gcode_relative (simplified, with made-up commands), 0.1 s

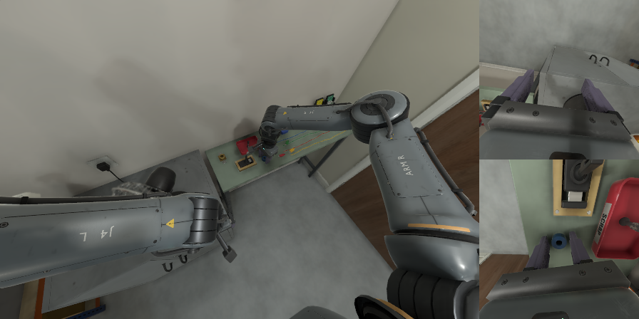R 554 -334 16, 0 0 -100, 98 21 0, 40. L 321 5 136, 0 0 -100, 0 100 0, 94. Camera 221 -30 711, 47 -23 -85, -44 -90 0

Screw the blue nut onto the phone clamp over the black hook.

T1 G91 G1 X0.0 Y0.0 Z0.0 A0.0 B0.0 C0.0 S0.3
